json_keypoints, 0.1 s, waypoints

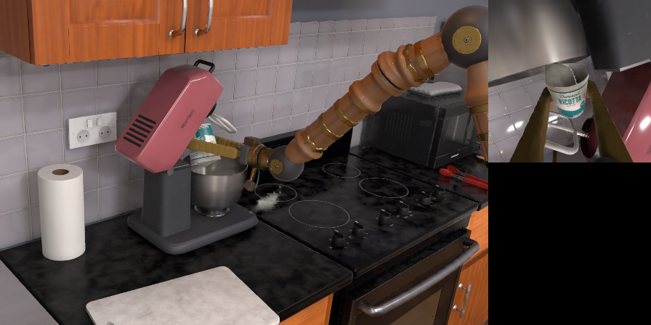R 1019 200 259, 99 15 -7, -14 98 16, 87. Camera -184 1186 806, 66 -66 -36, -68 -73 8
{"arm": {"points": [900.7, 181.2, 268.0, 1026.5, 147.6, 250.8, 1011.4, 251.9, 267.6]}}

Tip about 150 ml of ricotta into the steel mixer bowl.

{"arm": {"points": [903.6, 183.8, 272.2, 1028.9, 156.6, 255.7, 1014.4, 250.4, 270.9]}}
